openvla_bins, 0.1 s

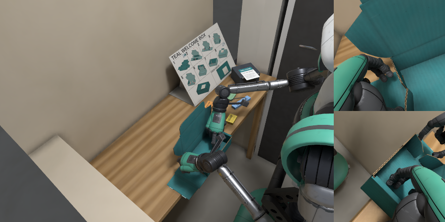R 243 124 1102, 18 67 72, -41 72 -56, 72, tips 15 4 124, 24 89 125, 6 92 125, -10 40 66, -22 39 60. L 108 229 978, 18 56 81, 86 30 -40, 56, tips 16 -11 124, 23 -83 125, 6 -81 125, -10 -41 66, -22 -39 60. Base. Camera 910, -13 -70 -70

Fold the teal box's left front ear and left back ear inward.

128 128 128 128 128 128 199 128 128 128 128 128 128 128 128 128 128 128 128 128 128 128 125 134 120 135 123 137 148 128 128 128 129 129 128 128 128 128 128 128 128 128 128 128 128 128 128
